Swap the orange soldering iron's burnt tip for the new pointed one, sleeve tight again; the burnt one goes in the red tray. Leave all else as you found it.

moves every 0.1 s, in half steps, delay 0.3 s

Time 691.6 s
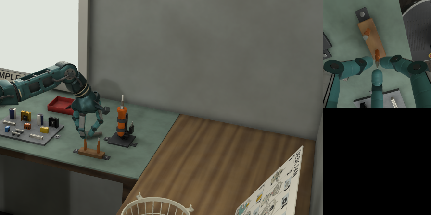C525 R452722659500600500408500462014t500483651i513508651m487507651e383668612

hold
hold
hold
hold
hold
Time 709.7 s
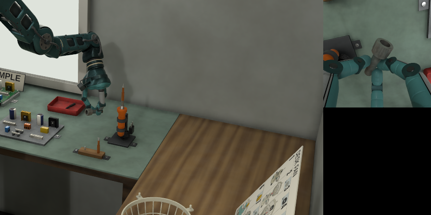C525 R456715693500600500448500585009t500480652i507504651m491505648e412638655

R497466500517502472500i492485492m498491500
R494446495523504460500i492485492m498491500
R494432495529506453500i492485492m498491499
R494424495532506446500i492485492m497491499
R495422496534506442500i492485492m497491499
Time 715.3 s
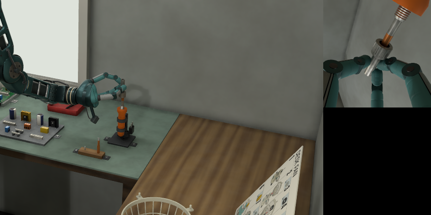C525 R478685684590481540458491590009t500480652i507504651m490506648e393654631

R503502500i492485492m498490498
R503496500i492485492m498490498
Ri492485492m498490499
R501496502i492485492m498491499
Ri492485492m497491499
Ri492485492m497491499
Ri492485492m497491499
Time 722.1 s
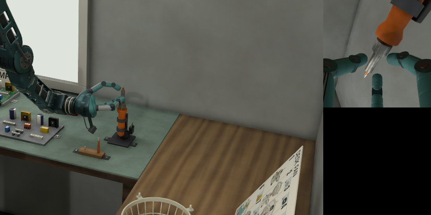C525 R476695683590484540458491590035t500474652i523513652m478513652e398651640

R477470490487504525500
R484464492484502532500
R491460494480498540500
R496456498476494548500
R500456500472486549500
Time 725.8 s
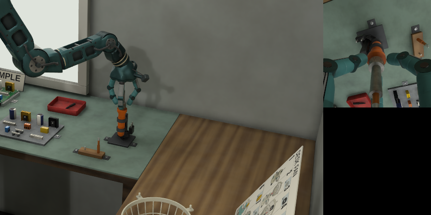C525 R481701683500600500411500455035t500474652i523513652m478513652e413648634

hold
R500502500500502500500t500504500i496498500m504498500
Rt500504500i496498500m504498500
Rt500504500i496498500m504498500
Rt500504500i496498500m504498500
Rt500504500i496498500m501500500
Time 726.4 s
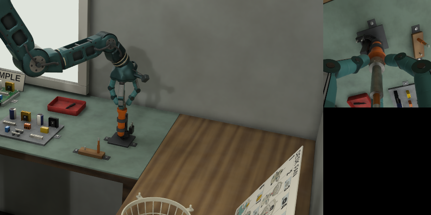C525 R481701683500600500410500456027t500478652i519511652m482511652e413648634

Rt500501500i499499499m502499499
R500500500500502500500t500514493i482489489m519489489
R498500501500504500500t500526484i468481475m534481474
R500500500500512500500t500526484
R500498500500522500500
R500498500500542500500m531482476
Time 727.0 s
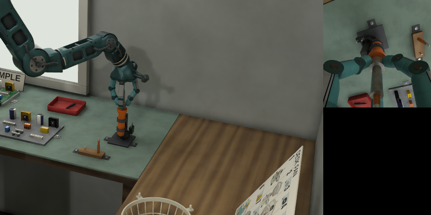C525 R481701683500600500410500456019t500482652i515509652m485509652e413648635

R500498500500564500500t500524486
R500500500500592503500
R500500500500610507500
R500500500503620510500
R500500500506620511500t500527483i466481472m535480471
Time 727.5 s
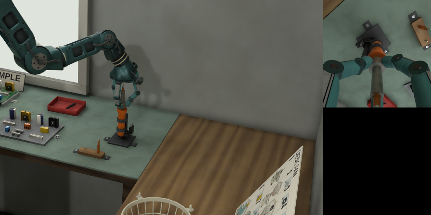C525 R481702683499600500400499492017t500483651i515508651m485509652e413647637

R499498498507620510500t500530480i463479467m538478466
R499498498509620508500t500533477i460477462m541476461
R499498498506622505500t500531479i462478465m539477464
R497498500504622502500i461478465m540477463
R498498501500622500500t500532478i460477462m541476460
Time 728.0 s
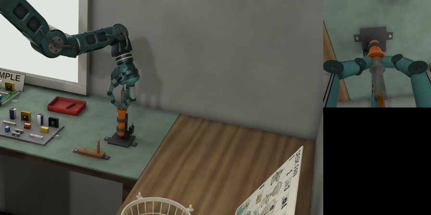C525 R481702683495600508444490582017t500483651i515508651m485509652e423637648

R498498501500620500500
R498498501501620502500
R498498501503622500500
R498498501502622499500
R500498503502622499500
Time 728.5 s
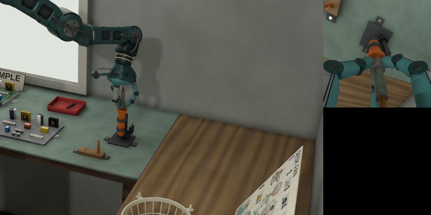C525 R481702683506599510545488589017t500484650i515508651m485509652e435624653

R500498503502622499500
R501498502502620499500
R501498502502620499500
R501498502502622499500
R501498502502622499500
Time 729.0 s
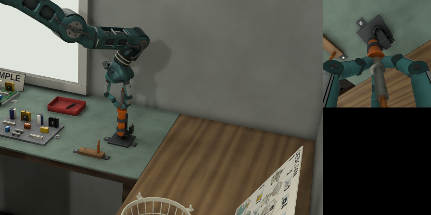C525 R480702683512599501598488513017t500484650i515508651m485509652e438624649

R501498502502622499500
R502498499500620500500
R502498499499622498500
R502498499499622498500
R500498497499620498500
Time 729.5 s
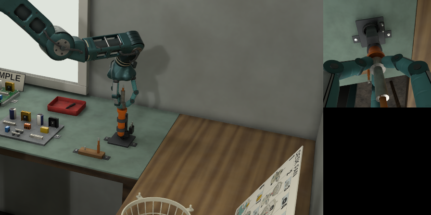C525 R481702683506599489549488414017t500484650i515508651m485509652e431635640

R500498497499620498500
R500498497499614498500
R500498500499574498500
R500498500500530500500
Rt500529481i461479465m540478463
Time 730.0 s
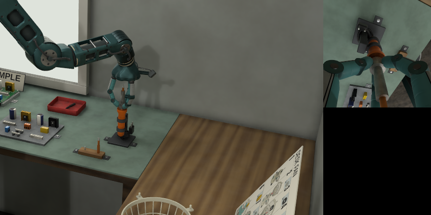C525 R481702683493599490448488415017t500484651i515508651m485508652e421643637

Rt500524486i466482473m535481472
Rt500522488i468484477m532482475
Ri468484477
Rt500512494i482491490m518490489
R500496500t500501500i499500500m501500500
R499496498498496501500t500499500i501500500m499500500
R498498501500488500500t500499500m499501500
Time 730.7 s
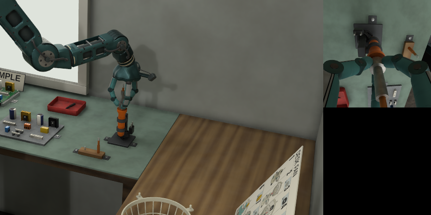C525 R481702683492599492431488429017t500483651i515509652m485509652e419644637

R497500500500472500500t500499499i501501499m499500499
R497500500500452500500t500498499i501501499m499501499
R497500500498426501500t500497499i502501499m498501499
R497500500498400501500m498501500
R500500500500384500500
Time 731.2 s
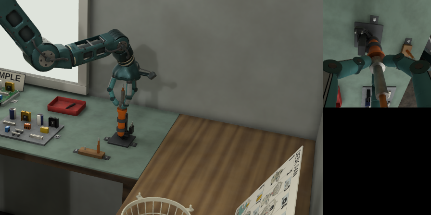C525 R481702683493599490441488420023t500480651i517510652m483510652e420644637

R500500500500378500500t500500501i502501501m498501501
R500500500500378500500t500499502
R500500500501378502500i502501501m498501501
R500500500501378502500t500498501m498501500
R499498498500376500500
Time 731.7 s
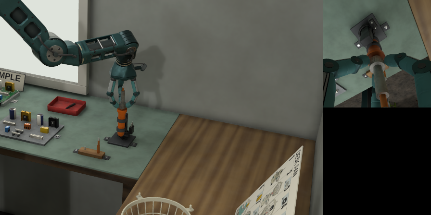C525 R480702683503599487518487402028t500478651i519511652m481511652e426640638

R499498498500378500500
R500498500498378501500
R500500500498378501500
R500500500500376500500
R500500500500378500500
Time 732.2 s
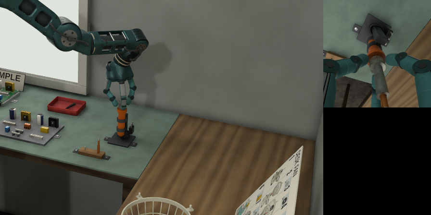C525 R481702683512599498597487481032t500476652i521512653m479512652e435629645

R500498500500378500500
R500498500500378500500
R500500500498378501500
R500500500499378498500
R500500500499378498500
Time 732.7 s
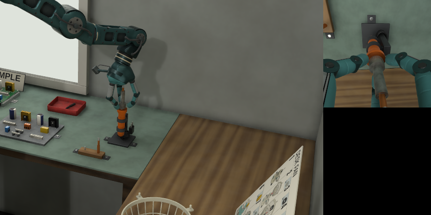C525 R481702683508599510562487577032t500476652i521512653m478512652e438622652

R500500500499378498500
R501500502500378500500
R500502500500378500500
R500500500500378500500
R500500500499378498500
